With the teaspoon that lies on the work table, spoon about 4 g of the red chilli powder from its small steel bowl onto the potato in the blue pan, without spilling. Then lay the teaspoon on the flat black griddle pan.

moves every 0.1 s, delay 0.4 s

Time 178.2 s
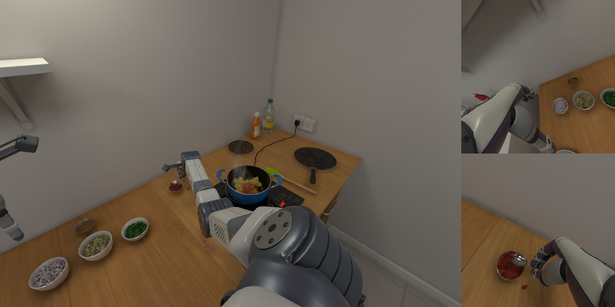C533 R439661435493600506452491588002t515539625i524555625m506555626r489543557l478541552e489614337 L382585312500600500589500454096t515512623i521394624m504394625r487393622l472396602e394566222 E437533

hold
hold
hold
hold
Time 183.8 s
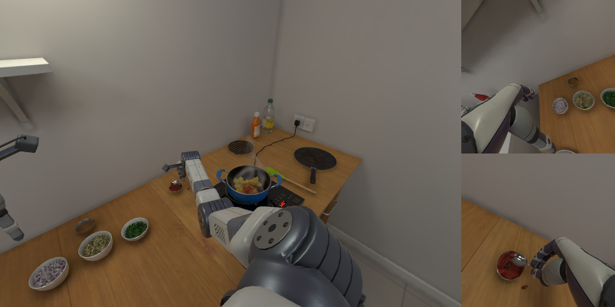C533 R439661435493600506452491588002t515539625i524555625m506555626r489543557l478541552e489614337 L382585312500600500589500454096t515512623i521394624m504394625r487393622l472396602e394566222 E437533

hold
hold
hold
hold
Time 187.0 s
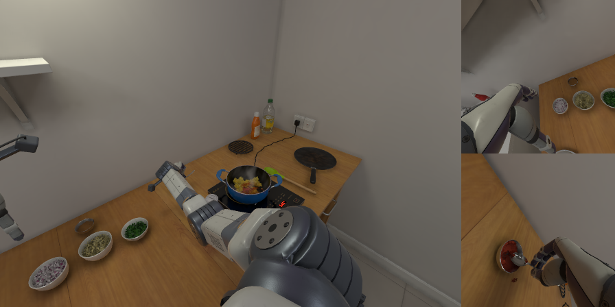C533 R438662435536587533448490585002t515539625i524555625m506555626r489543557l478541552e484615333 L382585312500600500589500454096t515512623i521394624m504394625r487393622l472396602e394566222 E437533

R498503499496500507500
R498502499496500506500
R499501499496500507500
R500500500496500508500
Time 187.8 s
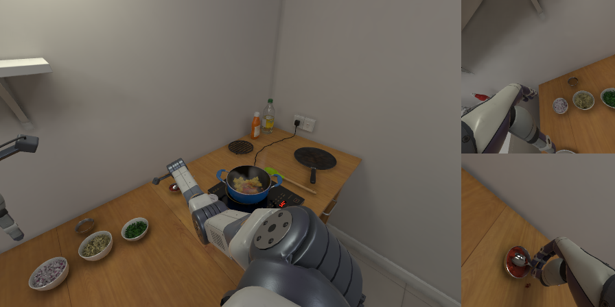C533 R436666434512597519451490587002t515539625i524555625m506555626r489543557l478541552e487616335 L382585312500600500589500454096t515512623i521394624m504394625r487393622l472396602e394566222 E437533

R505491503496500507500
R505490502497500506500
R506490501498500504500
R504493500
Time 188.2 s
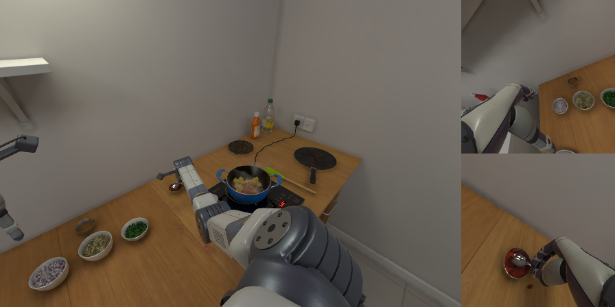C533 R437665434500599512452490587002t515539625i524555625m506555626r489543557l478541552e489615336 L382585312500600500589500454096t515512623i521394624m504394625r487393622l472396602e394566222 E437533

hold
R500500500
hold
hold
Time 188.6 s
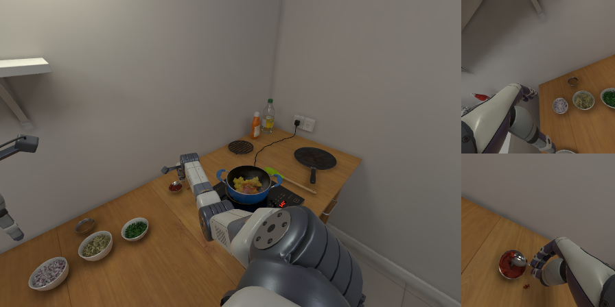C533 R439661434493599508453490588002t515539625i524555625m506555626r489543557l478541552e490616336 L382585312500600500589500454096t515512623i521394624m504394625r487393622l472396602e394566222 E437533

hold
hold
R500500501
hold
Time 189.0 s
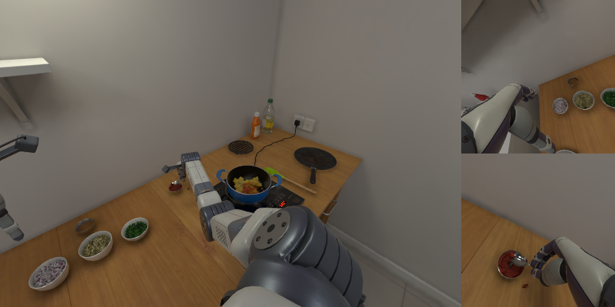C533 R439661434493599508453490588002t515539625i524555625m506555626r489543557l478541552e490616336 L382585312500600500589500454096t515512623i521394624m504394625r487393622l472396602e394566222 E437533

hold
hold
hold
hold
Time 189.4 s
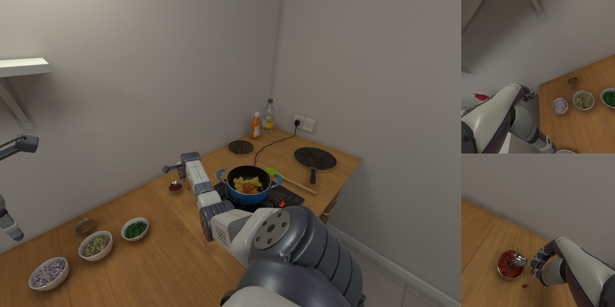C533 R439661435493599508453490588002t515539625i524555625m506555626r489543557l478541552e490616337 L382585312500600500589500454096t515512623i521394624m504394625r487393622l472396602e394566222 E437533

hold
hold
hold
hold
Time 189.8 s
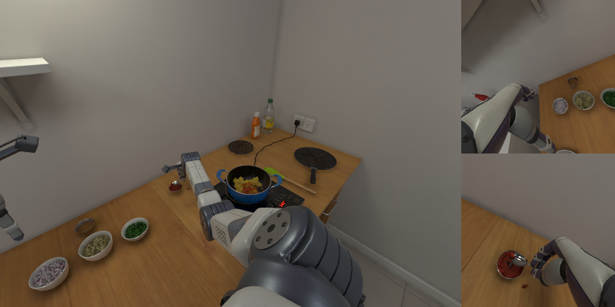C533 R439661435493599508453490588002t515539625i524555625m506555626r489543557l478541552e490616337 L382585312500600500589500454096t515512623i521394624m504394625r487393622l472396602e394566222 E437533

hold
hold
hold
hold
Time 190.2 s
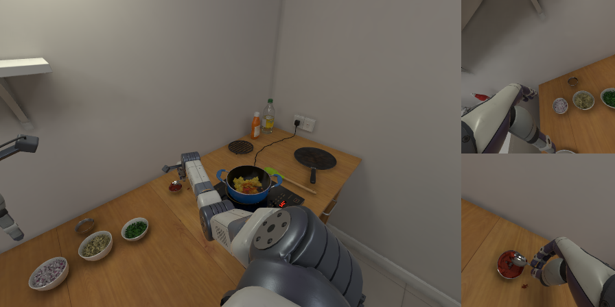C533 R439661435493599508453490588002t515539625i524555625m506555626r489543557l478541552e490616337 L382585312500600500589500454096t515512623i521394624m504394625r487393622l472396602e394566222 E437533

hold
hold
hold
hold
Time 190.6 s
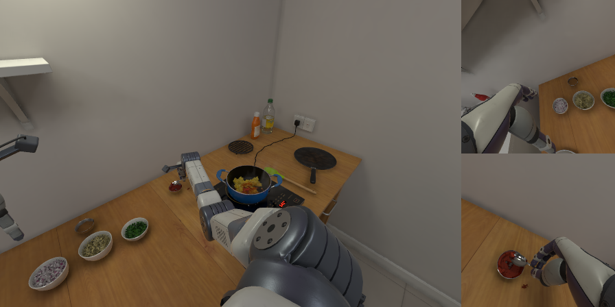C533 R439661435493599508453490588002t515539625i524555625m506555626r489543557l478541552e490616337 L382585312500600500589500454096t515512623i521394624m504394625r487393622l472396602e394566222 E437533

hold
hold
hold
hold
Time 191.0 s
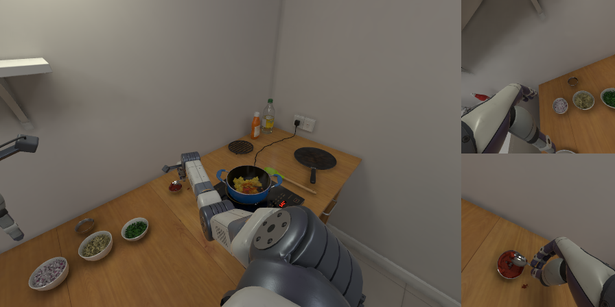C533 R439661435493599508453490588002t515539625i524555625m506555626r489543557l478541552e490616337 L382585312500600500589500454096t515512623i521394624m504394625r487393622l472396602e394566222 E437533

hold
hold
hold
hold
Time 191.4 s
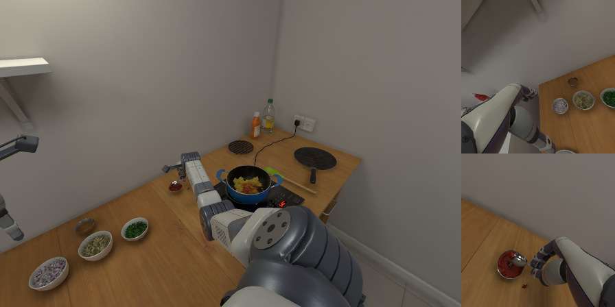C533 R439661435493599508453490588002t515539625i524555625m506555626r489543557l478541552e490616337 L382585312500600500589500454096t515512623i521394624m504394625r487393622l472396602e394566222 E437533

hold
hold
hold
hold
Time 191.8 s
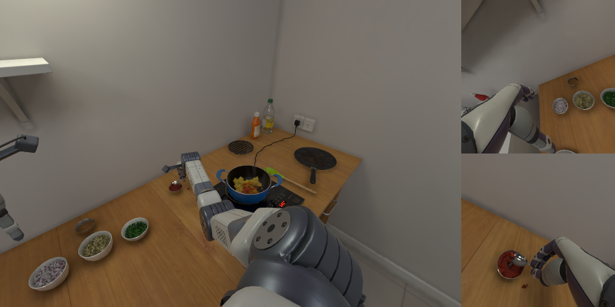C533 R439661435493599508453490588002t515539625i524555625m506555626r489543557l478541552e490616337 L382585312500600500589500454096t515512623i521394624m504394625r487393622l472396602e394566222 E437533

hold
hold
hold
hold
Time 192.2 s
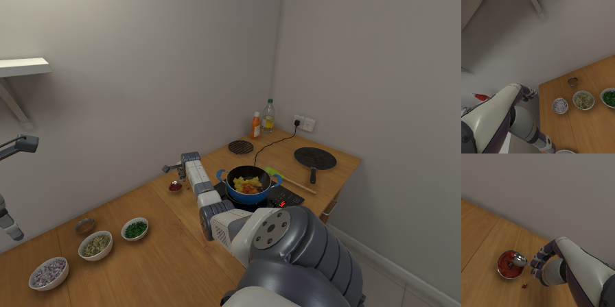C533 R439661435493599508453490588002t515539625i524555625m506555626r489543557l478541552e490616337 L382585312500600500589500454096t515512623i521394624m504394625r487393622l472396602e394566222 E437533

hold
hold
hold
hold
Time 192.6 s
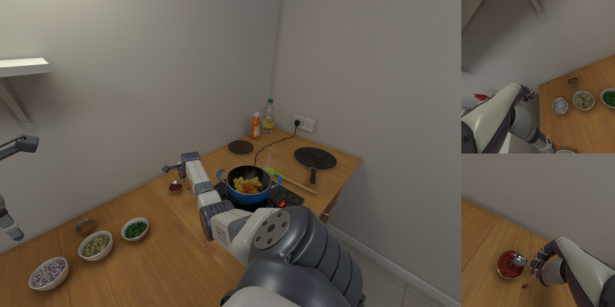C533 R439661435493599508453490588002t515539625i524555625m506555626r489543557l478541552e490616337 L382585312500600500589500454096t515512623i521394624m504394625r487393622l472396602e394566222 E437533

hold
hold
hold
hold
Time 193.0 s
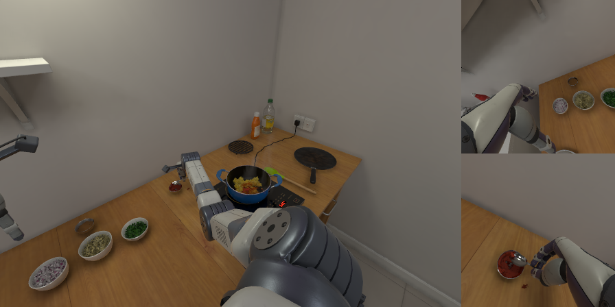C533 R439661435493599508453490588002t515539625i524555625m506555626r489543557l478541552e490616337 L382585312500600500589500454096t515512623i521394624m504394625r487393622l472396602e394566222 E437533

hold
hold
hold
hold
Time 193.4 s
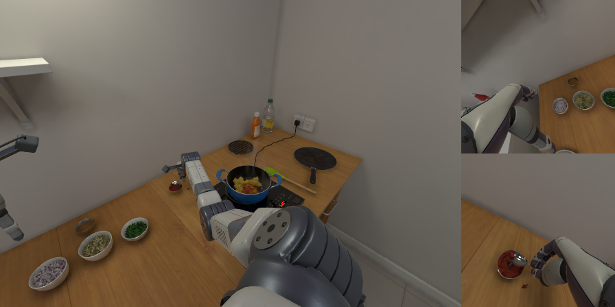C533 R439661435493599508453490588002t515539625i524555625m506555626r489543557l478541552e490616337 L382585312500600500589500454096t515512623i521394624m504394625r487393622l472396602e394566222 E437533

hold
hold
hold
hold
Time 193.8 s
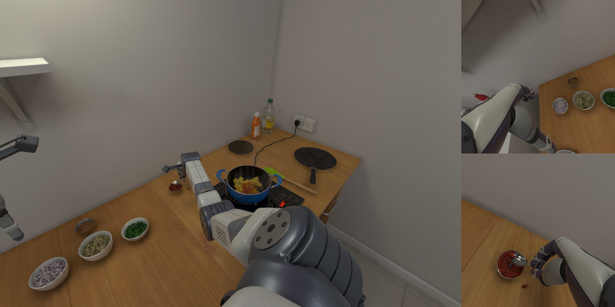C533 R439661435493599508453490588002t515539625i524555625m506555626r489543557l478541552e490616337 L382585312500600500589500454096t515512623i521394624m504394625r487393622l472396602e394566222 E437533

hold
hold
hold
hold
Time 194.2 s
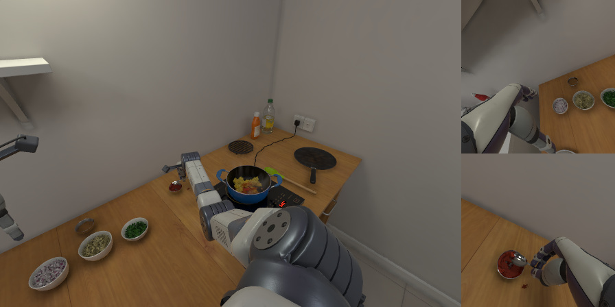C533 R439661435493599508453490588002t515539625i524555625m506555626r489543557l478541552e490616337 L382585312500600500589500454096t515512623i521394624m504394625r487393622l472396602e394566222 E437533

hold
hold
hold
hold
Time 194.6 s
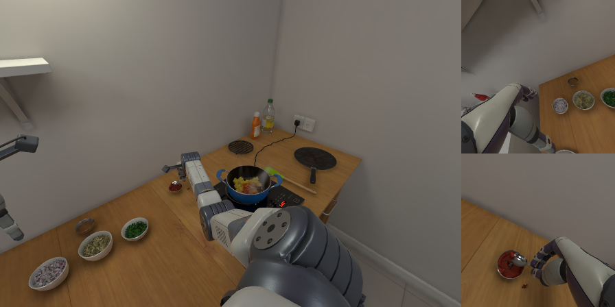C533 R439661435493599508453490588002t515539625i524555625m506555626r489543557l478541552e490616337 L382585312500600500589500454096t515512623i521394624m504394625r487393622l472396602e394566222 E437533

hold
hold
hold
hold
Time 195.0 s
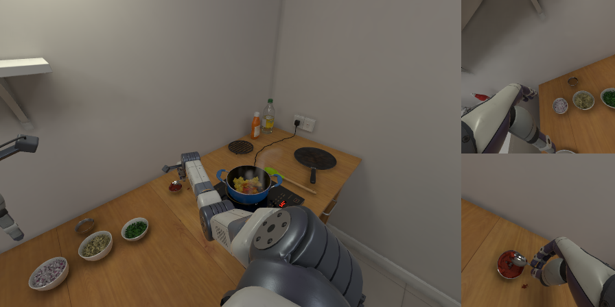C533 R439661435493599508453490588002t515539625i524555625m506555626r489543557l478541552e490616337 L382585312500600500589500454096t515512623i521394624m504394625r487393622l472396602e394566222 E437533

hold
hold
hold
hold
